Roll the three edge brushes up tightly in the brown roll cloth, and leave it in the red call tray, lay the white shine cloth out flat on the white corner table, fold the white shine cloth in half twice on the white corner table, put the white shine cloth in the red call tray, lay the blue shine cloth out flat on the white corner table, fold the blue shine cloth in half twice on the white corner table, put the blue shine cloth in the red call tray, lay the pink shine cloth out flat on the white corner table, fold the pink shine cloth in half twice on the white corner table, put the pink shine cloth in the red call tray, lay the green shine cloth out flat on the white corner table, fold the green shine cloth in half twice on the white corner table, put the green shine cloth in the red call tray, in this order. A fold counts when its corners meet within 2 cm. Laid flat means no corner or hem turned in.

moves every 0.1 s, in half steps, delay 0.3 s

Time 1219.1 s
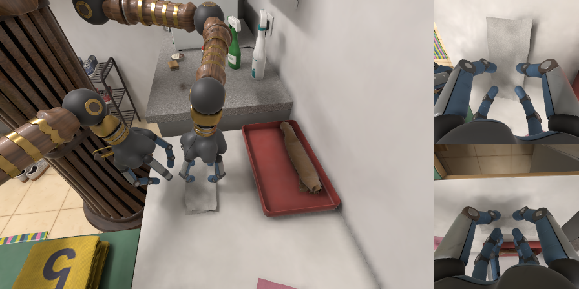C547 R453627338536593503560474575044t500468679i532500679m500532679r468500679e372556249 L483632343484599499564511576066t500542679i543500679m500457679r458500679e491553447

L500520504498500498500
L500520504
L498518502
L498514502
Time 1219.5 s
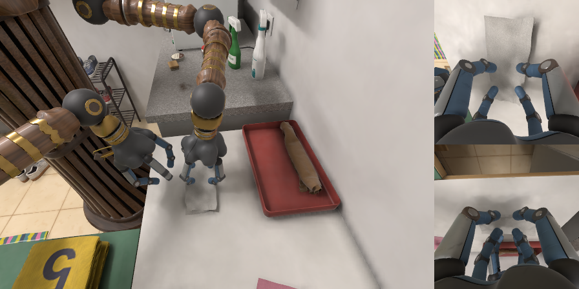C547 R453627338536593503560474575044t500468679i532500679m500532679r468500679e372556249 L483636343485599499565511576066t500542679i543500679m500457679r458500679e491556448

R500500502 L498510502
L500508502e499498492
L500506502e499498492
L498504502
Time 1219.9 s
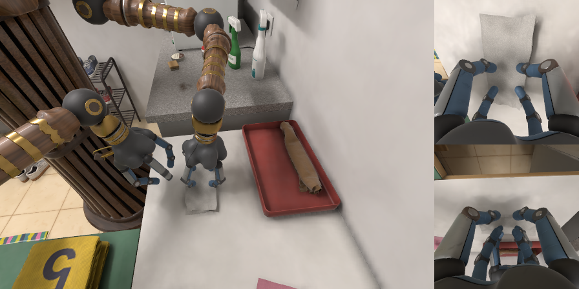C547 R453628338536593503560474575044t500468679i532500679m500532679r468500679e372556249 L483640343485599499564511576066t500542679i543500679m500457679r458500679e490558448

L498504502
L498504504
hold
L498500502
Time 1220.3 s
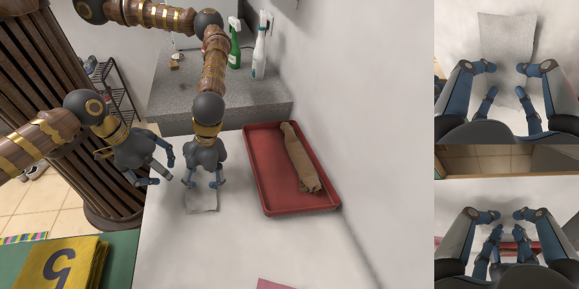C547 R453628338536593503560474575044t500468679i532500679m500532679r468500679e372556249 L484641343485599499565511576066t500542679i543500679m500457679r458500679e490558447

Lt500501500r499500500
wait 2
L500500502t500501500
L500502502500498502500
L500502502
L500504504t500498500i497500500m500503500r502500500
